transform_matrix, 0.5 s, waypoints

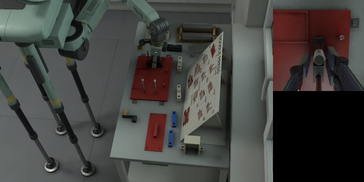R 575 93 47, -16 0 -99, 1 100 0, 30. Base. Camera 840 -1179 1560, -17 57 -80, 98 15 -11
matrix: -0.988 0.008 -0.157 0.575 0.008 1.000 0.001 0.093 0.157 -0.001 -0.988 0.047; gripper: 0.030
base: 0.000 0.000 0.000

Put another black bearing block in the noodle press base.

matrix: -0.989 0.007 -0.145 0.583 0.007 1.000 0.000 0.103 0.145 -0.001 -0.989 0.151
